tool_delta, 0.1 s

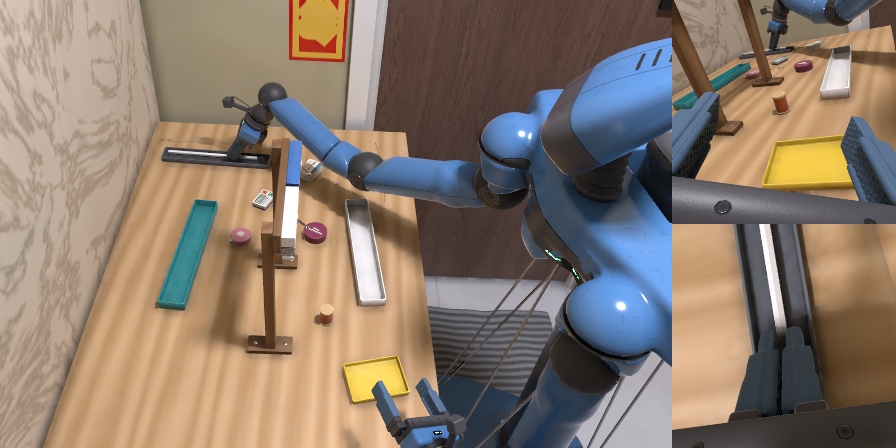R -229 1107 1400, -51 86 2, 5 0 100, 7. L 172 1007 608, -37 1 93, 85 42 33, 94. Camera 1138, 4 70 71, 100 -5 0

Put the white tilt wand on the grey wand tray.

R496500507500500500493 L500500500
